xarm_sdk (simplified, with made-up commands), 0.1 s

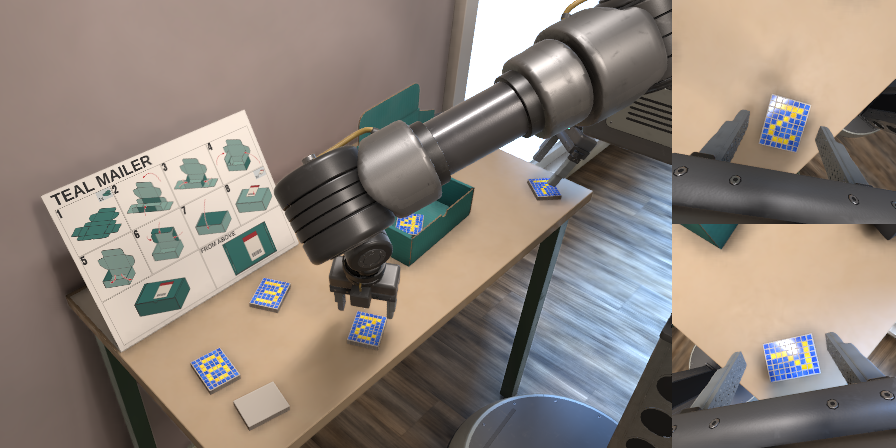R 315 -272 67, 32 33 -89, 71 -71 0, 92. L 361 342 62, 12 -24 -96, -89 -46 0, 77. Camera -104 973 875, 51 -60 -62, -76 -65 0
right.set_servo_cartesian([315.3, -271.8, 66.6, -179.7, -27.3, 44.7])
right.set_gripper_position(712)
left.set_servo_cartesian([360.8, 341.7, 61.9, 179.9, -15.4, -62.7])
left.set_gripper_position(592)

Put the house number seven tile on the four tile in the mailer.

right.set_servo_cartesian([310.2, -282.2, 62.5, -180.1, -28.4, 45.2])
left.set_servo_cartesian([361.7, 342.2, 61.0, 179.9, -15.3, -62.7])
